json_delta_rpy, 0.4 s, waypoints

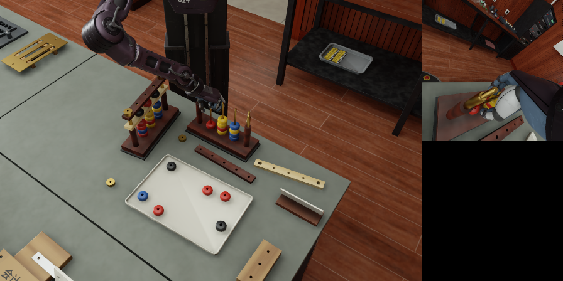R 296 46 119, 0 0 -100, -15 99 0, 37, tips 13 15 105, 20 64 105, 5 65 105, -9 36 47, -19 35 43. Base. Camera 1270 36 1061, -66 1 -75, 2 100 -1

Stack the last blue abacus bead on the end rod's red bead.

{"arm": {"position": {"x": 0.2, "y": 0.0, "z": 16.4}, "grip": 0.47, "thumb": {"thumb_x": 0.0, "thumb_y": -0.4, "thumb_z": 0.0}, "index": {"index_x": 0.0, "index_y": 0.3, "index_z": 0.0}, "middle": {"middle_x": 0.0, "middle_y": 0.5, "middle_z": 0.0}, "ring": {"ring_x": 0.2, "ring_y": -2.5, "ring_z": 7.4}, "little": {"little_x": 0.8, "little_y": -1.9, "little_z": 5.1}}, "base": {"forward": 0.0, "left": -0.4, "turn_left": 0.0}}
